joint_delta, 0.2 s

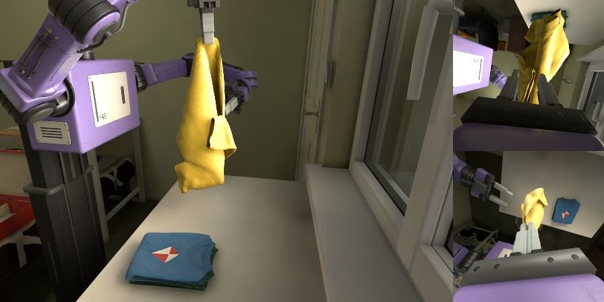R joints 125 17 100 71 -2 -144 -82, 450 -26 1293, 1 14 -99, 42 -90 -13, 4. L joints 110 56 65 99 13 -81 -67, 453 102 1083, -32 -87 -37, 94 -34 -2, 40. Torso joints 743. Base. Camera 651 -794 1258, -18 93 -33, 98 19 1

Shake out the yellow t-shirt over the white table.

R501499500499501500500497 L487415523441535461496500 B500500500
